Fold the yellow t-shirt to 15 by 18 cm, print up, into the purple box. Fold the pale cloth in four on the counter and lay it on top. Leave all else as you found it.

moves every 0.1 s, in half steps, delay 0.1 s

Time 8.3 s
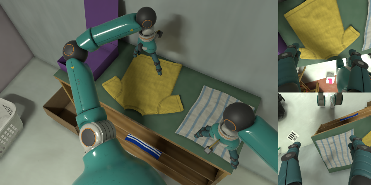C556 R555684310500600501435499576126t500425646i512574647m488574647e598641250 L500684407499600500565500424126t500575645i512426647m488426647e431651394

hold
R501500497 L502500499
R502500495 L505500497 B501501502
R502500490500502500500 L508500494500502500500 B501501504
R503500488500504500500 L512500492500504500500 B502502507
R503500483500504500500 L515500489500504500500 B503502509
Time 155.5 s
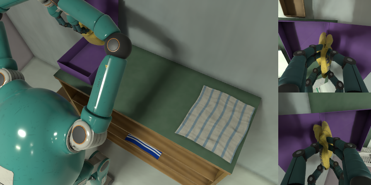C556 R429668452512591539450540423005t500489644i512510645m488511646e476633381 L411669463530591528550460577005t500511645i512489646m488489646e326645456

R492522489503500498500e510514507 L493522490502498499500
R495524493e510516507 L497524495503500498500
R499526498503500498500t500511495 L498526497503500498500
R500528500503500498500 L498528501503500498500
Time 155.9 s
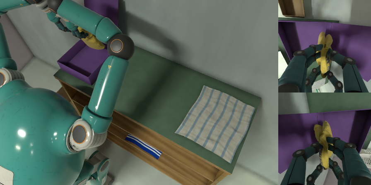C556 R427673449514590541451542424005t500489644i512510645m488511646e479636382 L409674461531590530549457576005t500511645i512489646m488489646e322648455

R500530500505500497500 L500530503503500498500
R498532501 L501532502503500498500
R500530503503500498500 L500530500503500498500
R501528502503500498500 L500528503503500498500
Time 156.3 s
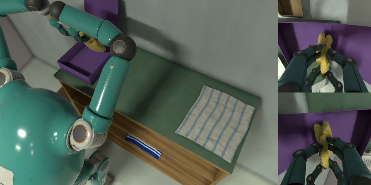C556 R427679450515589544452545425005t500489644i512510645m488511646e480639383 L409681461533589532548455575005t500511645i512489646m488489646e320650456

R503526505 L502524506
R506522508 L504522509
R507518513 L508518511
R508516514 L508516514
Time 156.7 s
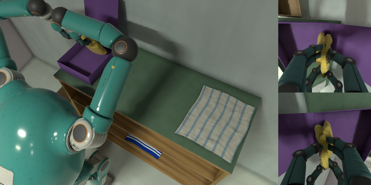C556 R428684451516588545452547426005t500489644i512510645m488511646e481640384 L410685462534588533547453575005t500511645i512489646m488489646e319652456

R510514515 L510512515
R509512513 L510512515502500499500
R509508513 L509510513
R507506510 L505506511
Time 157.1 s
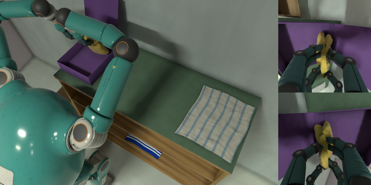C556 R429687454516588545452547425005t500489644i512510645m488511646e482643385 L412688465534588534547453575005t500511645i512489646m488489646e321653457

R503504505
hold
R500500500 L500500500
hold
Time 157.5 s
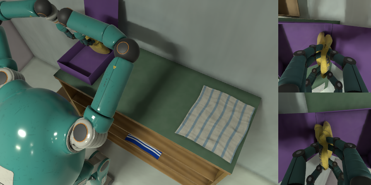C556 R430688455516588545452547426005t500489644i512510645m488511646e482643386 L413689466534588534547453575005t500511645i512489646m488489646e321653458

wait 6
R500504500 L500504500
R500508500 L500508500e498496497
R500510500 L500512500
R499510498502498499500 L499510498
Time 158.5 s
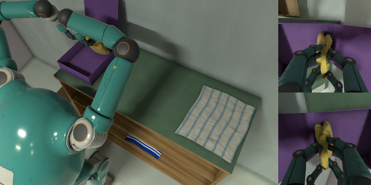C556 R430689455516588545452547425005t500489644i512510645m488511646e482644386 L413690466534588534547453575005t500511645i512489646m488489646e321653458

R499512498 L499512498
R499512498 L499512498
R499510498 L499512498
R499510498e497496500 L499510498
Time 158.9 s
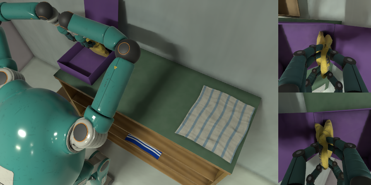C556 R430692455516588545453547425005t500489644i512510645m488511646e483645386 L412693466534588534547453575005t500511645i512489646m488489646e320654458

R498512497 L498510497
R498512497 L498512497
R498512497 L498512497498500501500
R498510497 L498510497
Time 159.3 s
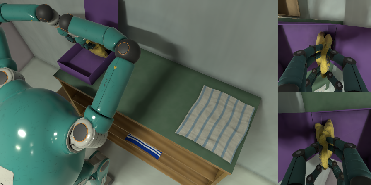C556 R430694454516588545453547425005t500489644i512510645m488511645e483645386 L412695465534588534547453575005t500511645i512489646m488489646e320654458

R497510495 L497510495
R495510493498500501500 L495510493
R495510493 L495508493
R495508493 L497508495
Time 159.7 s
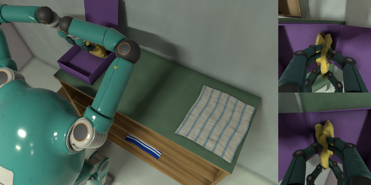C556 R429696453516588545453547425005t500489644i512510645m488511645e483646387 L411697464534588533547454575005t500511645i512489646m488489646e319655458

R495508493 L497508495
R495508493 L495508493
R497508495 L495508493
R497508492 L495508493498500501500
